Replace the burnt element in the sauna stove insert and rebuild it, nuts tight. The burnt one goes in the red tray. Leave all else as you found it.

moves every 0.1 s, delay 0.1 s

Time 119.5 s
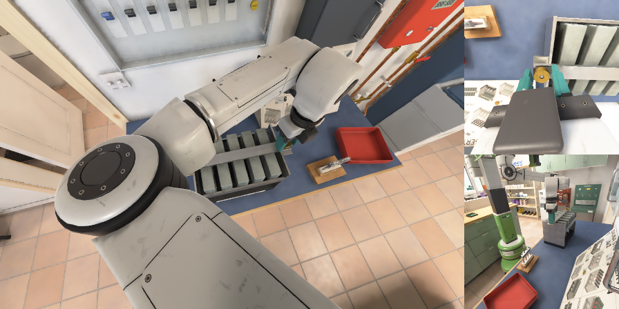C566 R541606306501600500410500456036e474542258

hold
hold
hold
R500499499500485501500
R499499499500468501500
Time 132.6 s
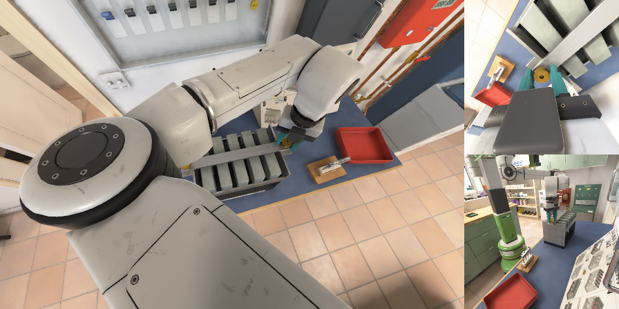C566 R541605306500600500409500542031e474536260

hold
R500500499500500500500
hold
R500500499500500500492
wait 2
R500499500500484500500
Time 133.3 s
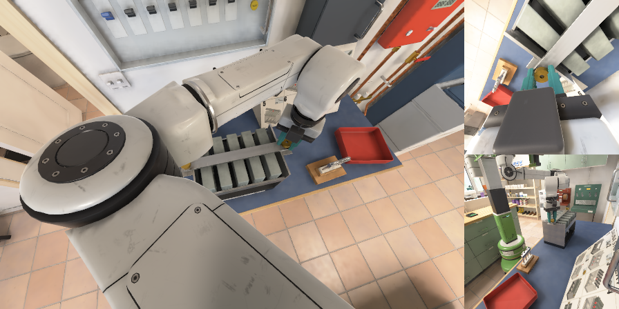C566 R541605306500600500412500547027e474536260

R500499500500466500500
R500499500500453500500
R500499499500445500500e500510497
R500499499501442500500
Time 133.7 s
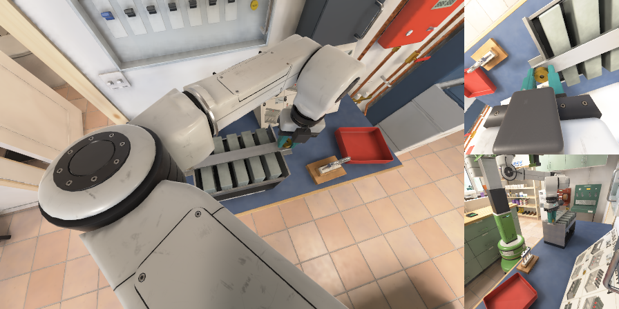C566 R541605306500600499400500495027e474539259

R500499500501441500500
R500499500500441500500e501510498
R500499500500441500500
R500499499500440501500
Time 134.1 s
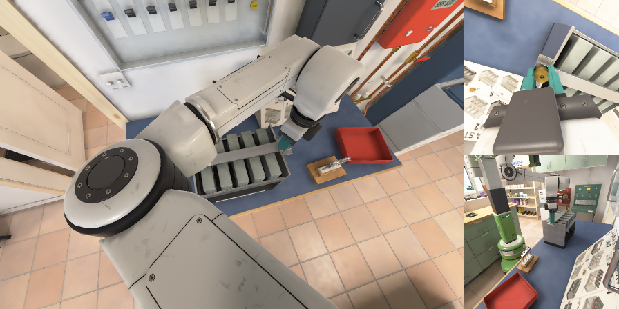C566 R541606306501600500440500420027e474544258

R499499499500440501500
R499499499500441500500e502514496
R499499499500441500500
R499499500501441501500
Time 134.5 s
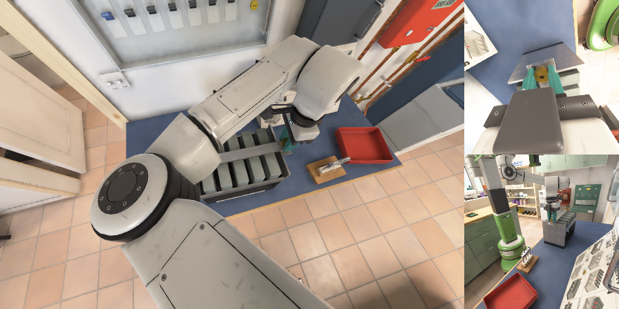C566 R541605306501600500524499403027e475550256

R500499500501441501500e504515497
R500499500501440501500
R499499500501440501500
R499499500501441501500e506518496
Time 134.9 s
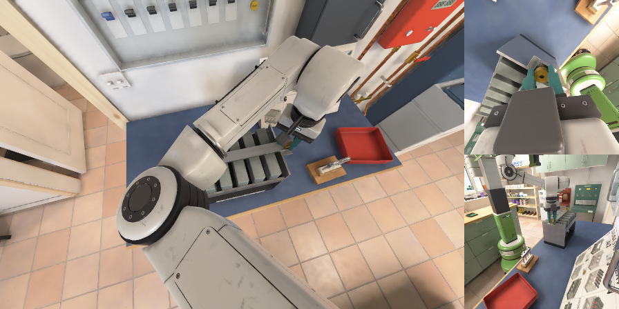C566 R541605306500600500590500457027e477558255

R499499500501441500500
R500499500501441500500
R500499500501441501500e510519497
R500499500501441500500
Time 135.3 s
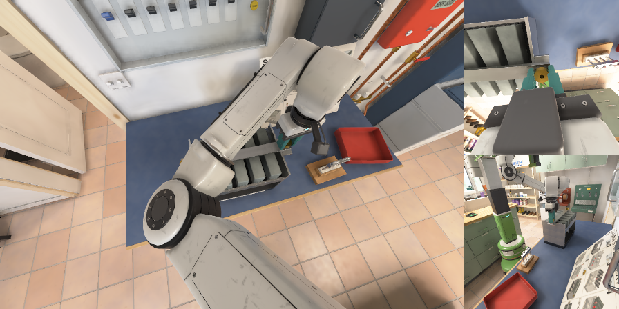C566 R541605306500600500591500542027e481567253

R500499500501440500500e512520496
R500499500501440500500
R500499499500443500500e507511498
R500499500500451500500e497495502
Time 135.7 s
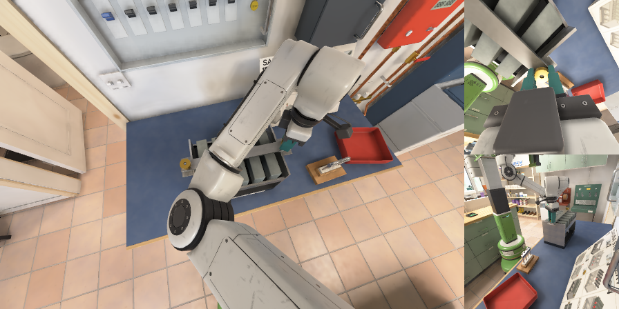C566 R541605306500600500524500597027e487576252

R500499500500461500510e490485503
R499499500500473500500e489483503
R500500500501484500500e491485502
R500500500501493500500
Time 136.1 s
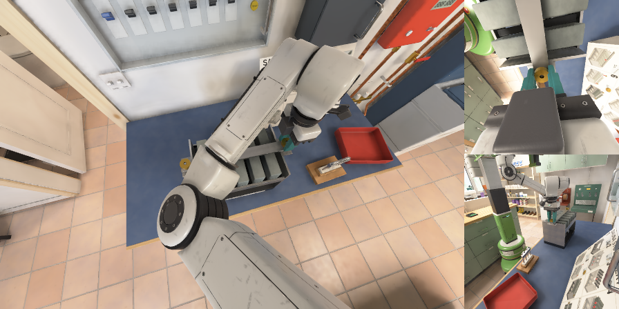C566 R541605306500600499473501596029e484572253

R500499499500498500500
hold
R500500500
hold
hold
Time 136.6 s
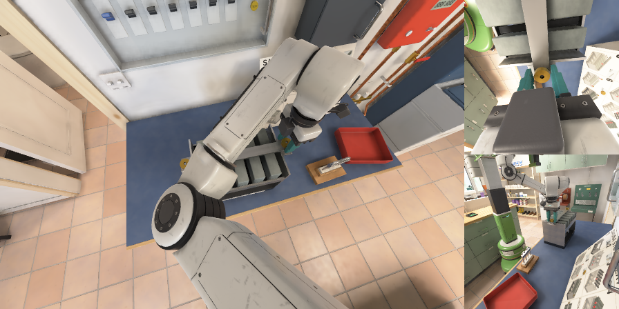C566 R541606306500600500469500595037e483570253

hold
R501499500500516500500e487474506
R501499500500534500500e478448512
R499499499500547500500e481449510
R499500499499554500500
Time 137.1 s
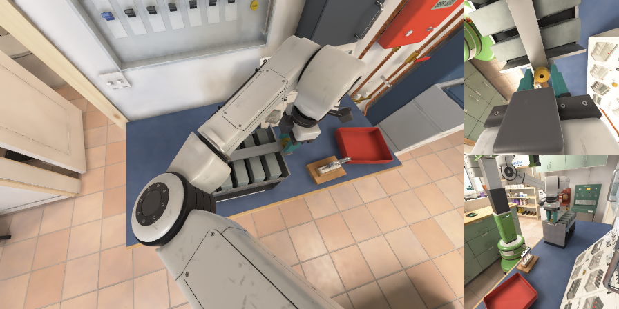C566 R541605306500600500493500600037e478559255

R500500500499558500500e495479504
R500499500499559499500
R500499500499559500500e497483504
R500500499500559500500
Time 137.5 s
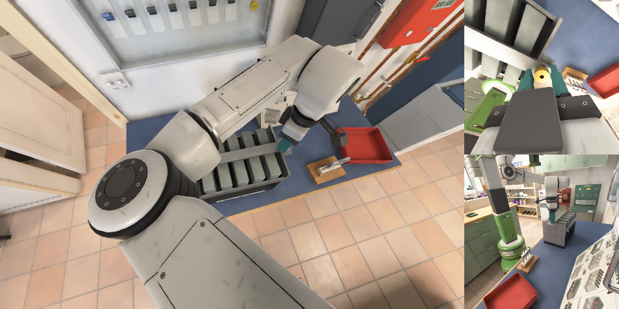C566 R541606306500600500570500572037e475549257

R500500500500560500500
R500499500499559500500e498486503
R501500500499558500500e499492502
R500499500499557500500
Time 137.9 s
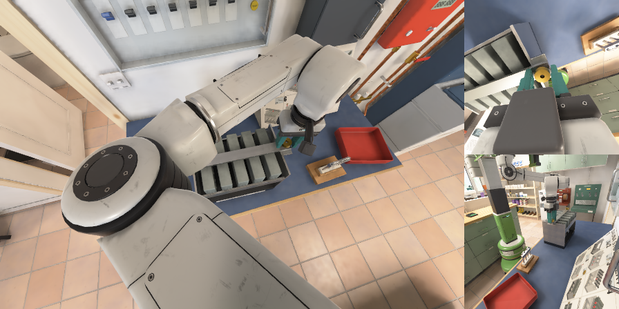C566 R541605306500600500600500492037e474542259

R500500499499558500500
R500500500500559500500
R500499500500559499500e499487502
R500499500499559500500
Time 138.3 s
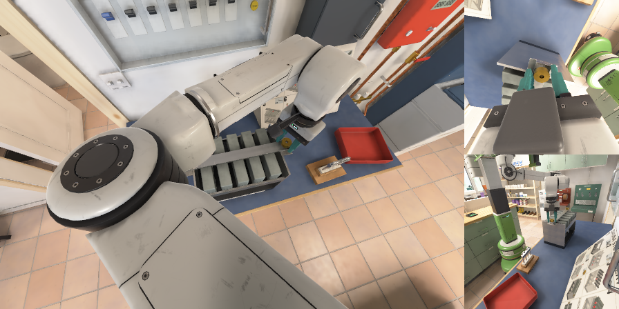C566 R541606306500600500558500419037e474540259

R500500500500558500500
R501500500500557499500e499507497
R500499500500557500500
R500500500500558500500
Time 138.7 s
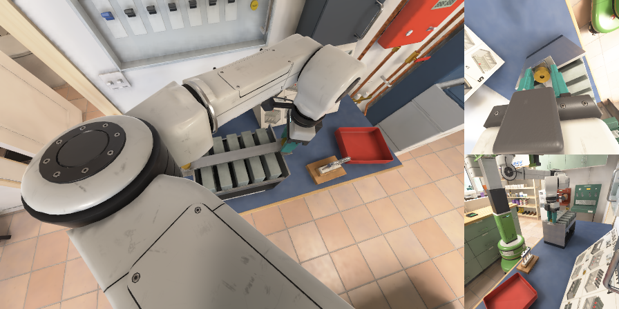C566 R541605306500600500476500403037e474537260

R500500499500558500500
R500499499500557500500e500506498
R500499500500557500500
R500500500500558500500
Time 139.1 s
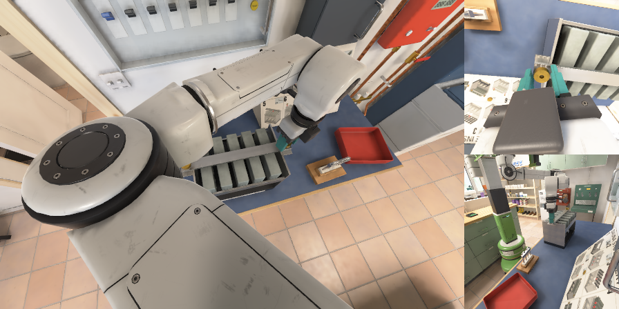C566 R541605306500600500411500455037e474538259

R500500500500552500500
R500500500500542500484
R500499500500530500500e500500500
R500499499499519500500
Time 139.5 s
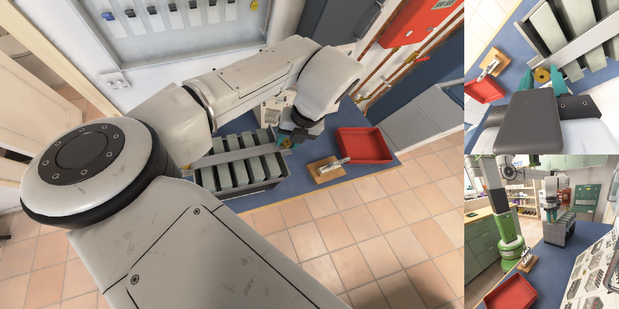C566 R541606306500600500404500529037e474536260

R500500499499510500500
R500500500
hold
hold
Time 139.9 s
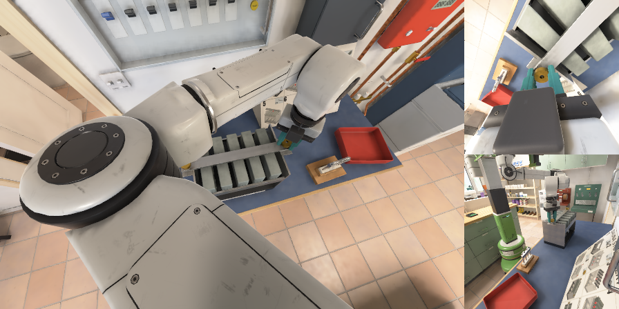C566 R541605306500600500411500546027e474536260

R500500500500500500492
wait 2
R500500500500484500500
R500500500500466500500
R500500500501453500500
R500500500501446501500
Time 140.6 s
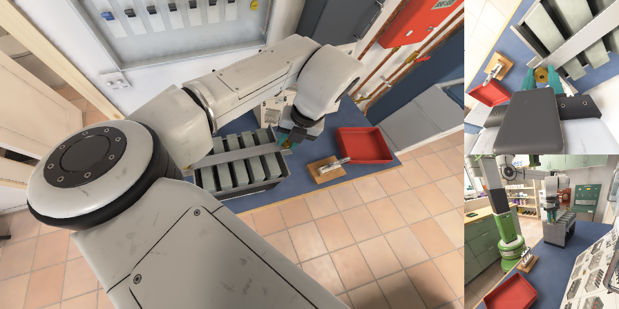C566 R541605306500600499403501524027e474538259

R500500500500442501500e501509499
R500500500500441500500
R500500500501441501500
R499500500500440501500
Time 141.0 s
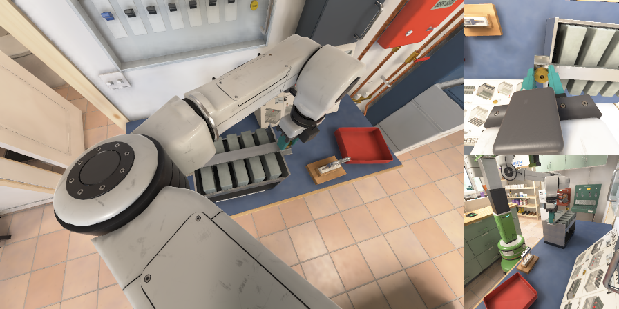C566 R541605306501600500418500443027e474543258

R499500500500440500500e502512497
R499500500500441500500
R499500500500441501500
R499500500500441501500
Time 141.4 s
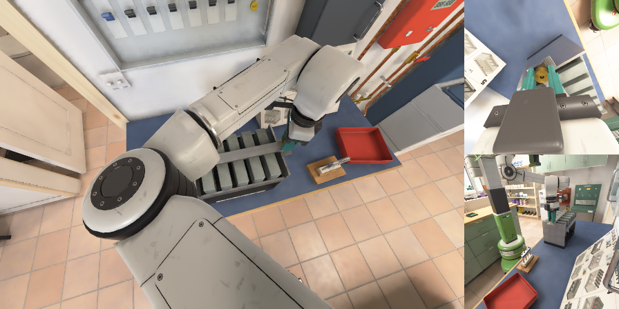C566 R541606306501600500492500400027e475549257

R499499499500441500500e504515497
R499499499500441500500
R499499499500441501500
R499499499500440501500e505517496
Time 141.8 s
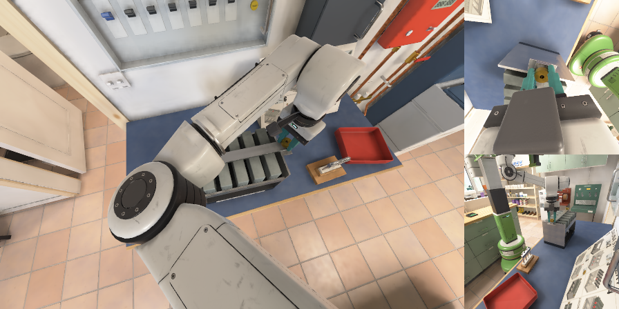C566 R541605306501600500571499430027e477556255

R499499499500440501500
R499499499500441501500
R500499499500441501500e508519496
R500500499500441501500
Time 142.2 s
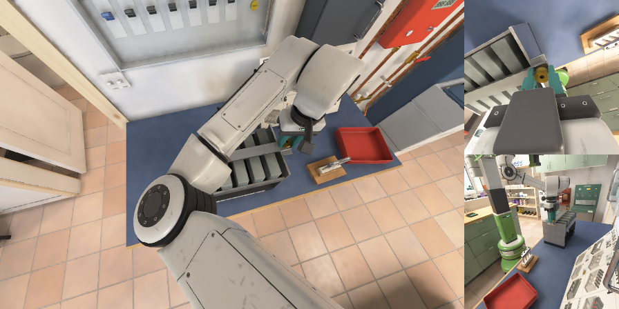C566 R541605306501600500599499511027e480565254

R500500499500441501500
R500499499500441501500e512520497
R500499499500441501500
R500500499500442501500e507511498
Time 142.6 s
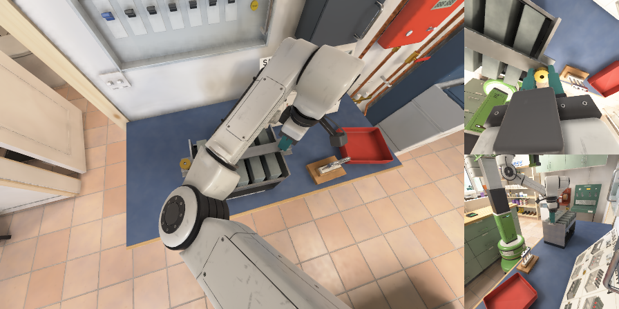C566 R541605306500600500554500584027e485573252

R500500499500451500500e497495501
R500500499500461500510e490484503
R500500500500474501500e489483504
R500500500500484501500e492486503
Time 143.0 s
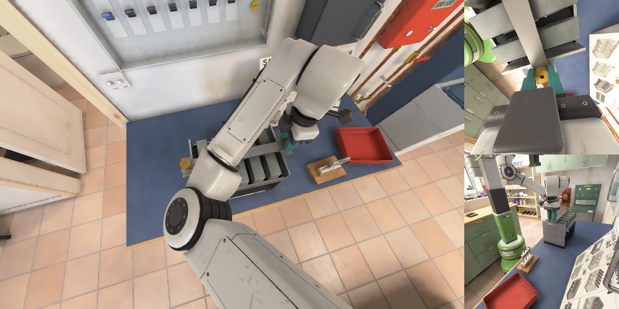C566 R541605306500600499484501599027e485573252

R501499500500492500500
hold
hold
R500500500
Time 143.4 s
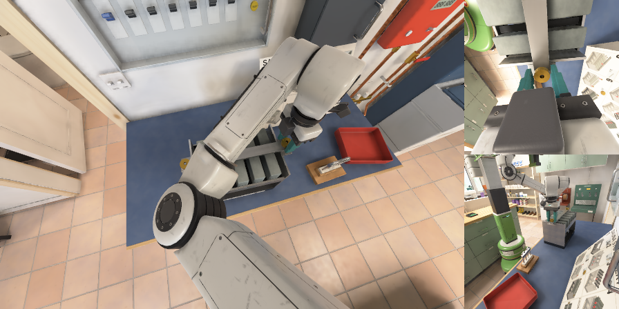C566 R541605306500600499469501595037e483570253

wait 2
R500499500500516500500e486473506
R500499500500534500500e476447511
R499499499500547500500e481448510
R500500499500555500500
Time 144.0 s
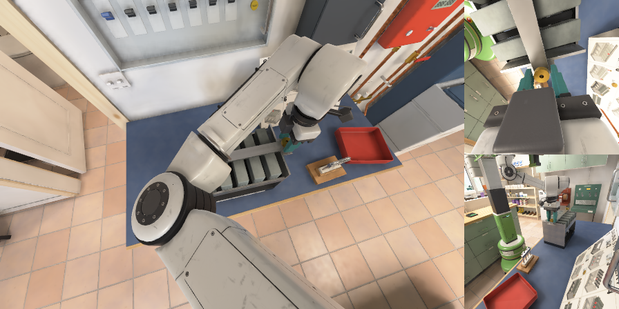C566 R541605306500600500493500600037e478559255

R500500500499558499500e495481503
R500500500499559499500
R500499500500559500500e498484504
R501499499500559500500
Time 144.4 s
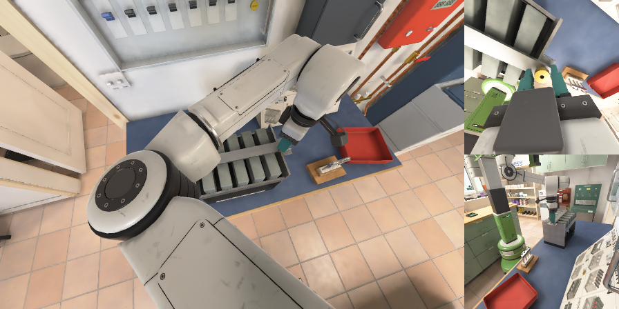C566 R541605306500600500570500572037e475549257

R500499499499559500500e498483504
R500500500499559500500
R500500500500558500500e500495501
R500500500500557500500
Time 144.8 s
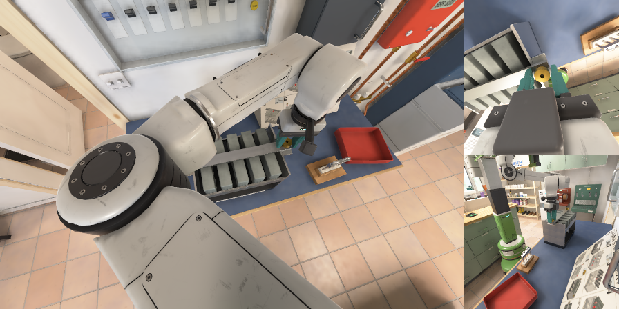C566 R541605306500600500600500492037e474542259

R500499500499558500500
R500499500499559500500
R500500500500559500500e499486503
R500500500500559500500
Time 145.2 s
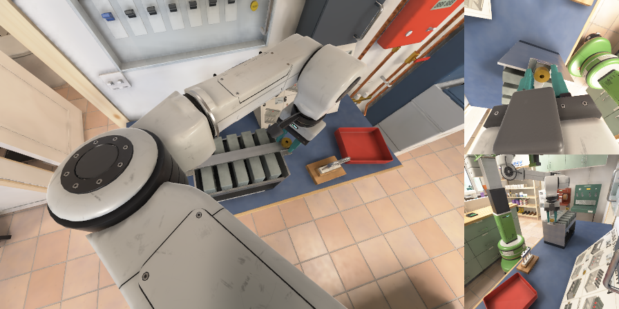C566 R541605306500600499558500419037e474540259

R500499500499558500500
R500499499499557500500e500507498
R500500500500557500500
R500500500500558499500
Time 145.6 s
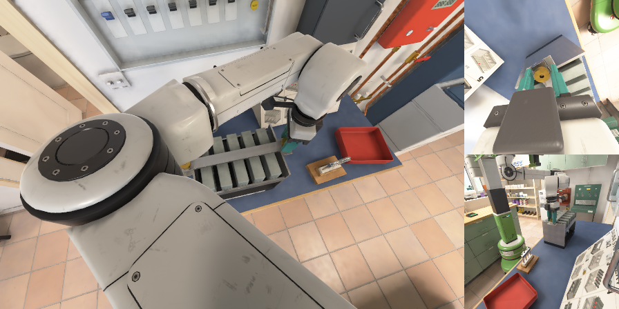C566 R541605306500600499476499403037e474537260

R500500500500558500500
R500500499500557500500e500504499
R501499500499558500500
R500499500499558500500
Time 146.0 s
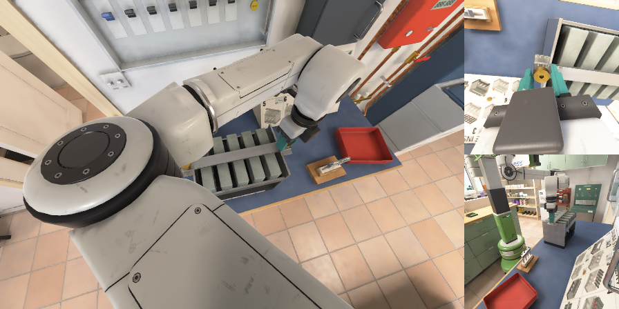C566 R541605306500600500411500455037e474537260

R500499500500552500500
R500500499500542500484
R500500500500530500500e500503499
R500500500500519499500
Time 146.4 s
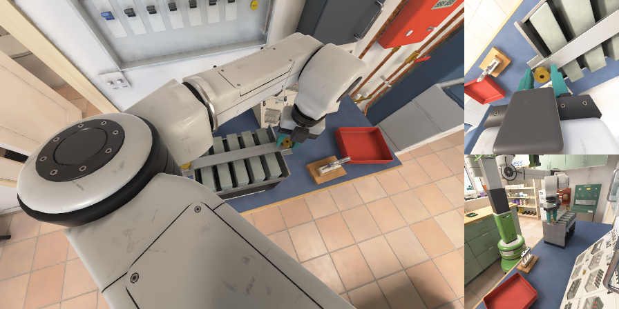C566 R541605306500600500404500529037e474535260

R500500500500509499500
R500500500500503500500
hold
hold
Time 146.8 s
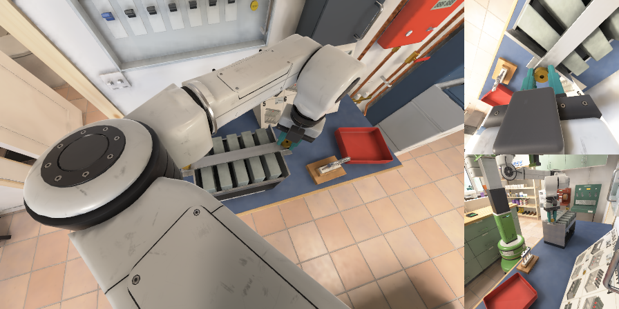C566 R541605306500600500411500546027e474537260

R500500500500500500492
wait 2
R500500500500485500500
R500500500500468500500
R500499500500455500500
R500499500500447500500e501508499
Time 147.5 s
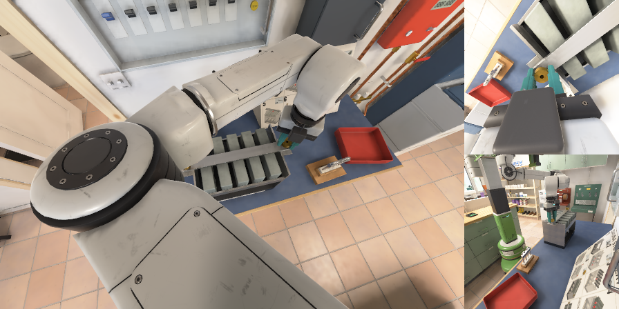C566 R541605306500600500403500525027e474538259

R500499500500444500500
R500499500500443500500
R500499500500443500500
R500499500500443501500e501510498
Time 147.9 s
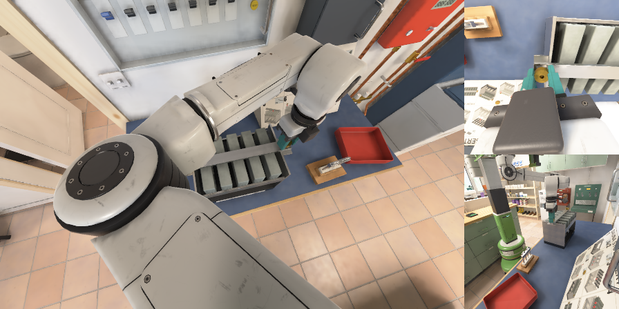C566 R541605306501600500416500446027e474543258

R500499500500443501500
R500500500500443500500
R500499500501443500500
R499499500500443501500e502513497
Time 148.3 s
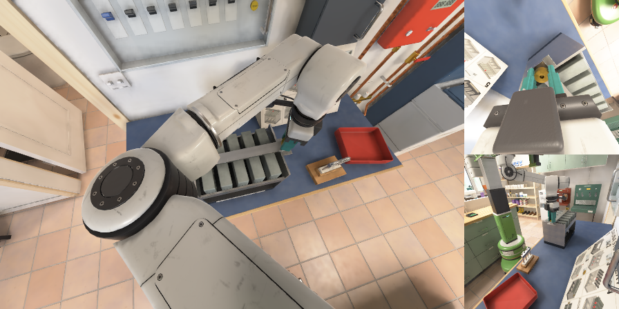C566 R541605306501600500484500401027e475549257

R499499500501443501500
R499499500501443501500
R500500500501443501500e504515497
R500499500501443500500
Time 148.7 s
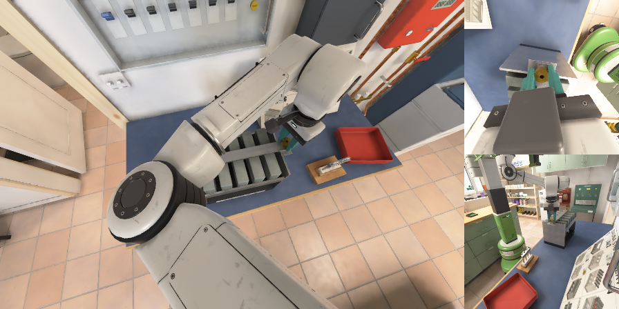C566 R541605306500600500564500423027e477556256

R500499499501443500500
R499499499501443501500e507518496
R500498499501443500500
R500498499501443500500e506513498
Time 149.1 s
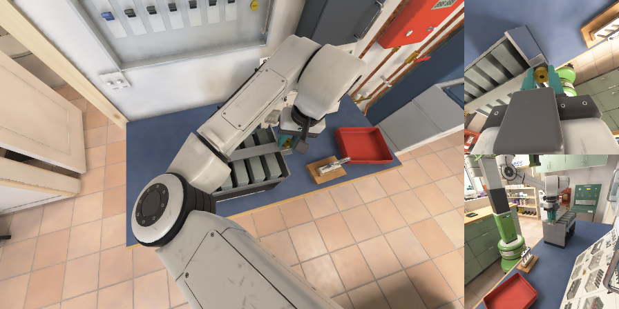C566 R541605306500600500600500497027e480564254

R500497499501444500500e501501501
R500496499501445500500e496491502
R500495499501446500500e499496501
R500497500500447500500e498496501
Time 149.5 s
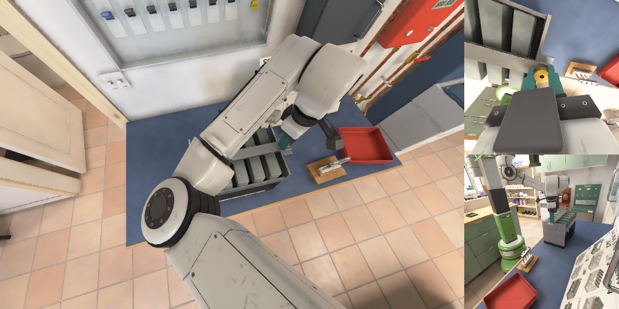C566 R541604306500600500569500573027e481565254

R500499500500453499500e495487503
R500498500501461500500e490477504
R500498500500472500500e491477505
R501499500499483499500e494481504
